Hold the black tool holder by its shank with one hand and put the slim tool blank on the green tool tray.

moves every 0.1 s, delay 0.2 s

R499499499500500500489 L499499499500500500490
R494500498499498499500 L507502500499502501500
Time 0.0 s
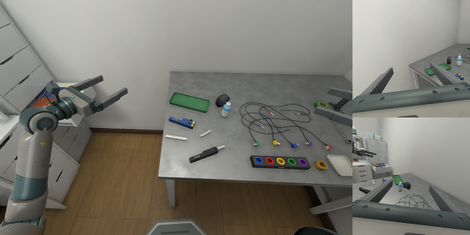C549 R623587346435520573574499567128e645614226 L436593377552514584584504447128e385640259

R486502497497496497487 L519505501496504504486
R476505496495493495500 L535510501493508507500
R468508495493490492489 L548514501490510510490
R463510494493488491500 L556518498489512512500
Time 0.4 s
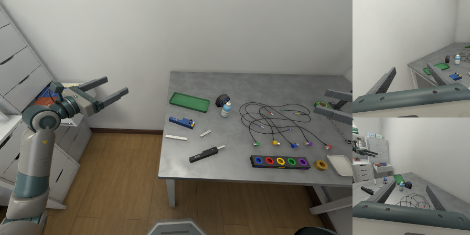C549 R619588346433524570572499570106e647612226 L442595377555520581582505443108e385639263

R461510493493487490489 L560519494488513513490
R460511493493487490500 L559520488488513513500
R460511492492487490489 L558520481488513513490
R460511493493487490500 L555521474488513512500
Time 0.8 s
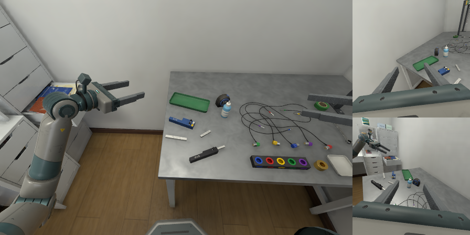C549 R606592344427538557561498580084e652605230 L462602376562538568572508431088e388634277

R461511493493487490489 L553521467489513512490
R461511493494487489500 L549521462489512511500
R461510493494487489489 L546520458490511511490e526498523
R462511493495487489500 L543520455491510511500
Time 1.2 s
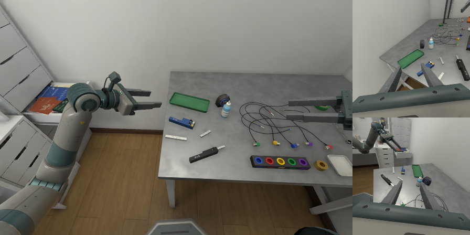C549 R593596342424551541547499588062e657594237 L481610366564556553560507420068e395631288

R462511493495487489490e517444529 L541520452491510510490
R467510493496489490500 L534518456492508509500
R473508494497491491500 L526514464494506507500
R479506495498493493500e505466521 L520511471496505505500
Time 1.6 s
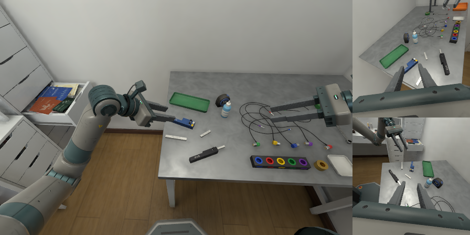C549 R580601340427563526533499594041e662577246 L496617351561568539550505413048e404632294

R483505496499494494500e499491521 L517510475496504504500
R482506496499494494497e493518525 L518511474496504504500e512500506
R477508495498492493500e486540534 L521514468495505505497e508494511
R472510495498491492500e480548543 L525518463495506506500e510494512
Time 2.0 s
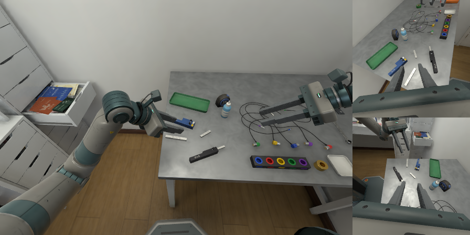C549 R573603338431570519525499597038e663570254 L503621341559574533545504411048e409632296

R467513495498489490500 L528524459494506507500e510492513
R466516496498489488500 L530530458494506507500e516498508
R470517496498490489500 L525531467495505506500
R477516496499492492500 L519529477
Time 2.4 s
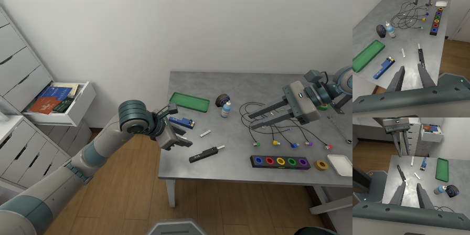C549 R563608337437577508513499599038e656585269 L512629328554580524539502408045e413630299

R486511497 L510519489498502502500
R494505498500498498500 L505509494
hold
R499499499
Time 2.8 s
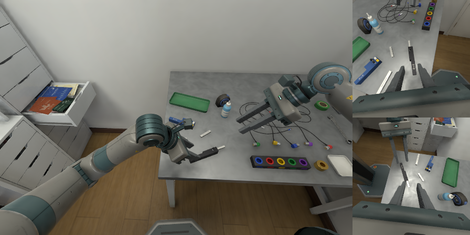C549 R557613336443582503506500600038e650590278 L518637323552583520536500407045e417633298

hold
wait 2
R499499498 L498498499
R499498498
R498498498
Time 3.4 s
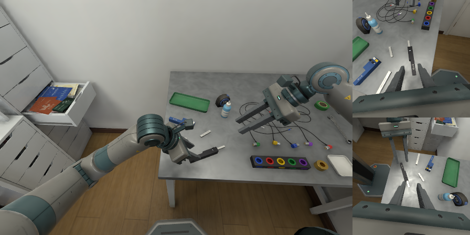C549 R557613336443582503506500600038e650590278 L518637323552583520536500407045e417633298

hold
hold
hold
L505509498
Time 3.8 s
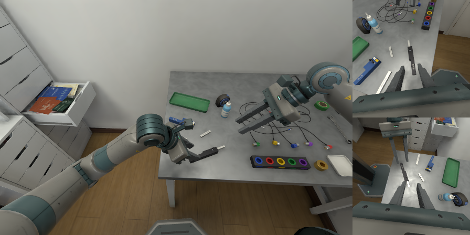C549 R557612336443582503506500600038e650590278 L518637323552583520536500407045e416633298

L510519498
L514526498
L513525500
L511520501
L508514502
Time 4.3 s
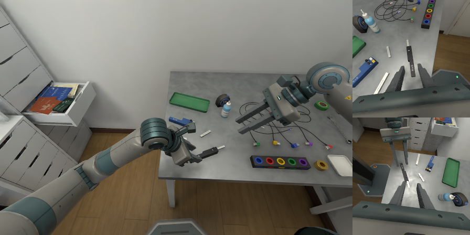C549 R557612336443582503506500600038e650590278 L521643322552583520536500407045e418636295

L505508500
hold
hold
L499499499501500499460
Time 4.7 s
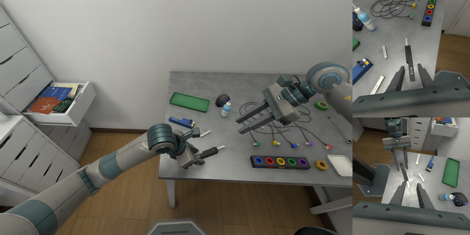C549 R557612336443582503506500600038e650590278 L524648323552583520536500407045e419637293

L499499499501500499460
L499499499500500500460
L499499499500500500485
hold
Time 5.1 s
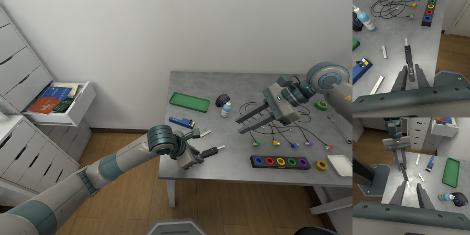C549 R557612336443582503506500600038e650590278 L524648323552583520536500407015e418637293

hold
hold
L499490500
R499500499 L499480501500501500500
R496504499 L497465505500505500500
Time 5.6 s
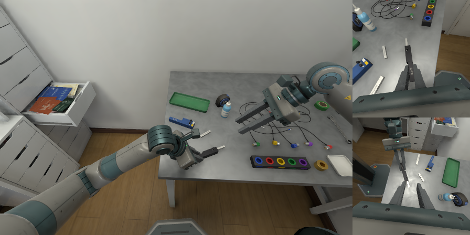C549 R557612336443582503506500600038e650590278 L524648323552583520536500407016e418637293

R493508499 L493459509501509499500
R488514499 L487464516501514499500
R486519500 L483476521501518499500
R484522500 L481492525500521499500e476480514
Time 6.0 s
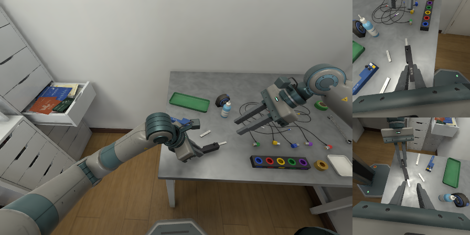C549 R555615336443582503506500600038e649592279 L522637326553583515527500404016e418630302

R484522500 L481503525500521499500
R487518499 L484509521500518499500
R490514499 L487509516501513499500
R494508499 L492505509501508499500
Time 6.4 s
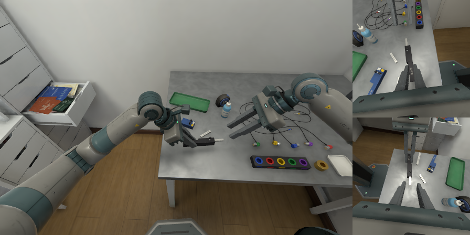C549 R550623336443582503505500600038e646597279 L516637334555583500502499400016e411623306

hold
hold
L499498499501500499500
hold
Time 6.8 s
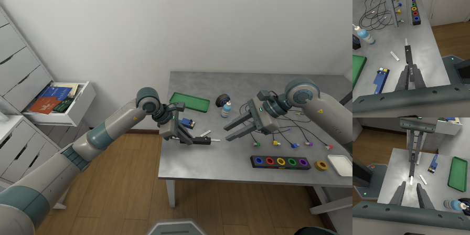C549 R549625336443582503506500600038e646598279 L514638337555583497495500400016e409622306

hold
R494506500
R489513501500499500500
R485520501500499501500
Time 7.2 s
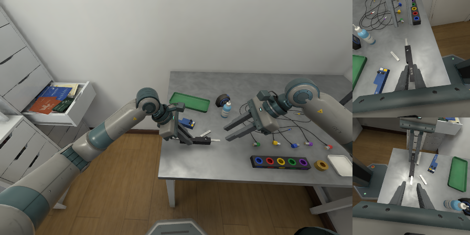C549 R548625336443582503506500600038e645599280 L514639337556583498495500400016e409622306

R483521501
R484520500 L499498499500500498500
R485517499
R489513500
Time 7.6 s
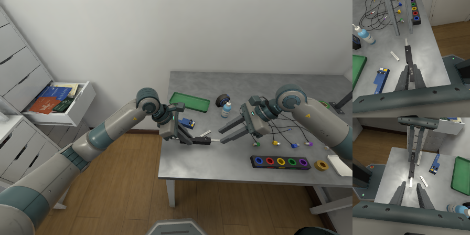C549 R543633337442581502505500600038e641604281 L514639337556583498495500400016e409622306

R492510500
R495505499
hold
hold
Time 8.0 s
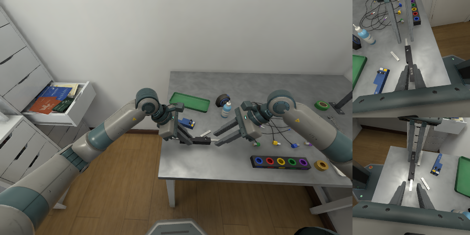C549 R540637337442581503505500600038e639607281 L514639337556583498495500400016e409623306

R499499499500500500462
hold
hold
hold
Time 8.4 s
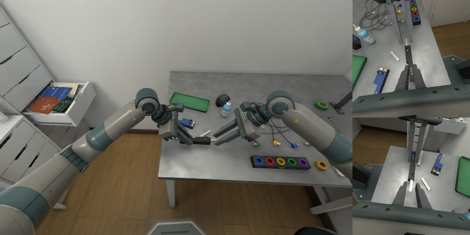C549 R540637337442581502505500600007e639607281 L514639337556583498495500400016e409623306

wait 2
R505499499
R512499499
R522499498
R529499497
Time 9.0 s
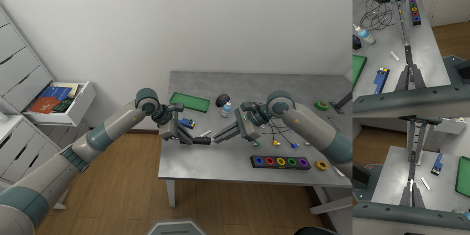C549 R542637337442581502504500600007e640607280 L514639337556583498495500400016e409623306

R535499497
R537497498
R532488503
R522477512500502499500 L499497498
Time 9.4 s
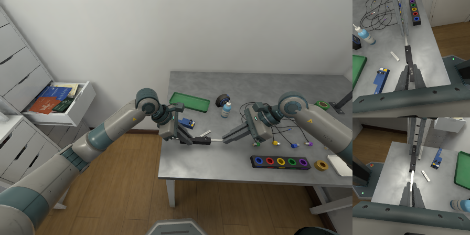C549 R553637337442581502505500600007e647600273 L514639337556583498495500400016e409623306

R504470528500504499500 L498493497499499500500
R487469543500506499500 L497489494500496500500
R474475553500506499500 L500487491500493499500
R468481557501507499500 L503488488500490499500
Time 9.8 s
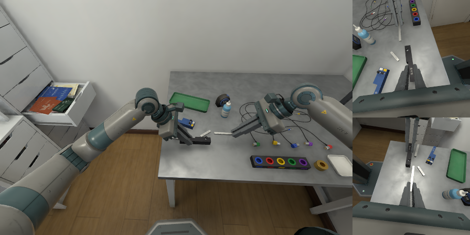C549 R557629345442582504508501600007e646597278 L514637336556583498497500400016e409622306

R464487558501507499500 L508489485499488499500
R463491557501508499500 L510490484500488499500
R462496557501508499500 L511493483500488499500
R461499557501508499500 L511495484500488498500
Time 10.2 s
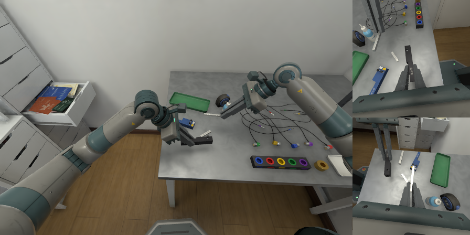C549 R546624365444582508516501599007e632601298 L516634332556583506510500401016e411624305

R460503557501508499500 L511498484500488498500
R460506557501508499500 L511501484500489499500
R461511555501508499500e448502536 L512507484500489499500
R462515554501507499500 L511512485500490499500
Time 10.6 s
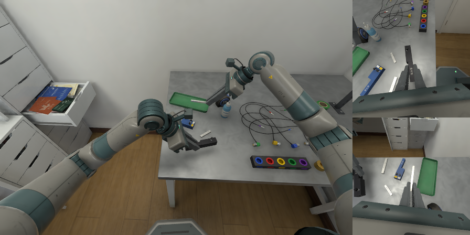C549 R532625385446583513525501597007e616601313 L520634327555582514525500403016e416628303

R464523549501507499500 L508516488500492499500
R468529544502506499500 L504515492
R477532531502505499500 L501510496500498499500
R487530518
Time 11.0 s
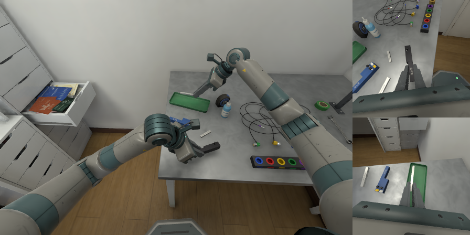C549 R520632403448584517532501595007e599601323 L524639323553582519534500406016e420633298

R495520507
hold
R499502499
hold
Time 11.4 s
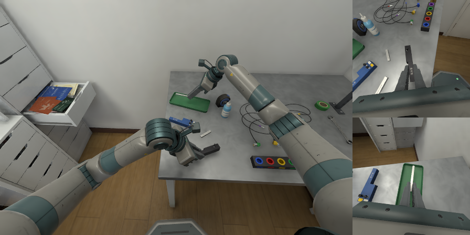C549 R517640408449584519534500594007e594603324 L524641322554582519535499406016e420634297

L499498499
R500500499
R501506499
R503513499
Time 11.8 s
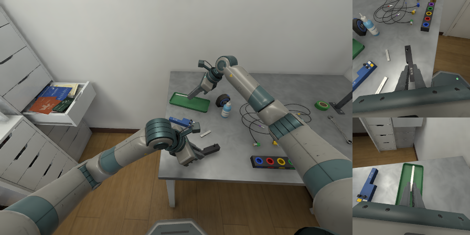C549 R516640408449584519534499594007e594604324 L524641323554582519535499406016e420634297

R503516498499499501500
R503516498
R501512498
R500508499
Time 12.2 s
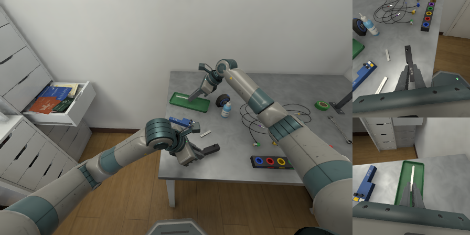C549 R517645408448583518534500594007e594605323 L524641323554582519535499406016e420634297

R499504499
hold
hold
hold
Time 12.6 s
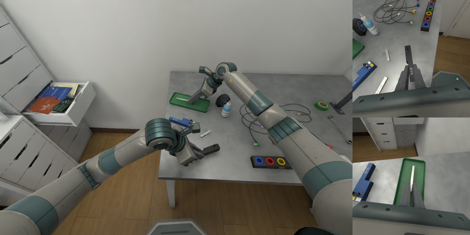C549 R517648408448583518533501594007e594606322 L524641323554582519535499406016e420634297

R500498499500500499515
hold
hold
hold
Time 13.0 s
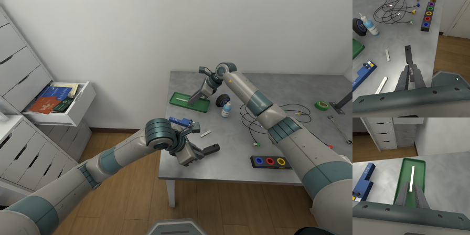C549 R518648408448584518533501594022e594606322 L524641323554582519535499406016e420634297

R500498499 L499499499
R502491498 L499505499501499500500
R505482497 L499513500
R509470495 L500516499
R513462494501500500522e511489502 L500515499501499499500
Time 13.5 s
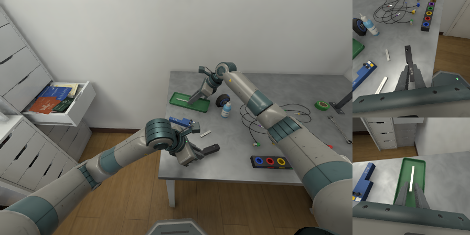C549 R518647407448584518533501594022e595605323 L524642323553582520535500406016e420635295

R515457493 L499510499
R515456493500500500540 L499507499
R512461494499500500521 L499503499
R510470495
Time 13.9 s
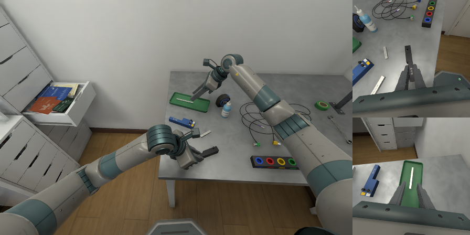C549 R523634406448584519534499594059e600601323 L524648323553582521536500407016e418637292

R505482497
hold
hold
hold
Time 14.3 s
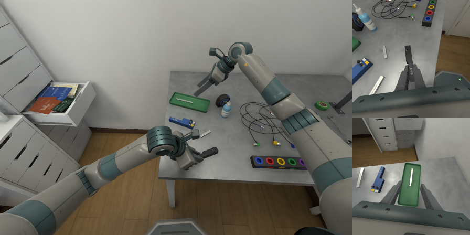C549 R526625405448584518534500594065e602597324 L524648323553582521536500407016e418637292

L499501500500500500530
hold
hold
hold
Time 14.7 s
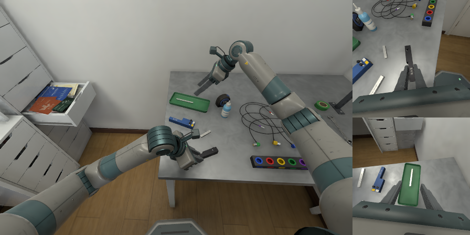C549 R526625405448584518534501594065e602597324 L524649323552583521537500407034e418637293

L499497498
L497491497
L494483497
L489472495
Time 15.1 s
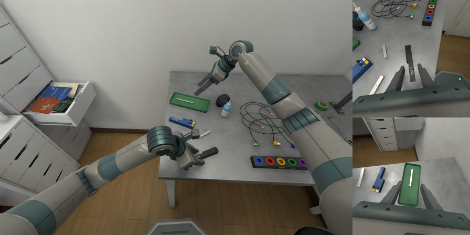C549 R526625405448584518534501594065e602597324 L524648323553582521536500407046e418637293

L486463494501500500510
L484457493
L484456493500500500509e491470531
L486462493e485464534
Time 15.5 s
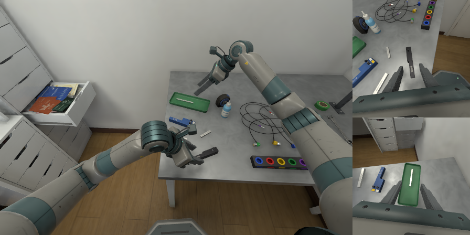C549 R526625405448584518534501594065e602597324 L520637321553582522537501407056e417633297

L488471495e482463532
L493483496e488476520
Le493487509
R500498498
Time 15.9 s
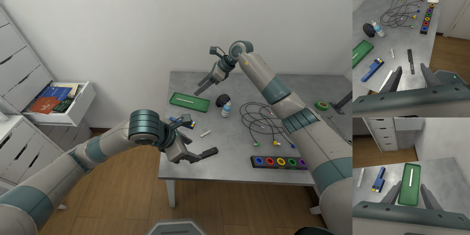C549 R526625405448584518534501594065e602597324 L516627320553582521537501407065e414624306

hold
L500499499
hold
hold
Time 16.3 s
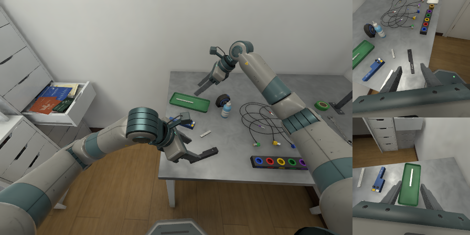C549 R526625405448584518534501594065e602597324 L515626319553582521537500407065e412621308

hold
L500499499
hold
L500499499
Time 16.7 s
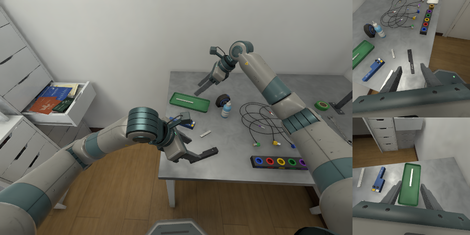C549 R526625405448584518534501594065e602597324 L515626319553582521537500407065e412621308

hold
hold
hold
hold
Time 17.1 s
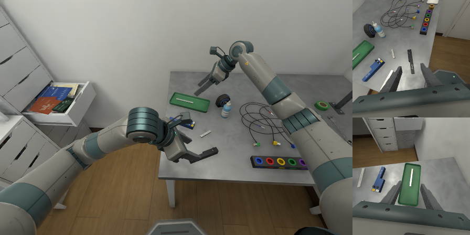C549 R526625405448584518534501594065e602597324 L516626319553582521537500407065e412621308

done
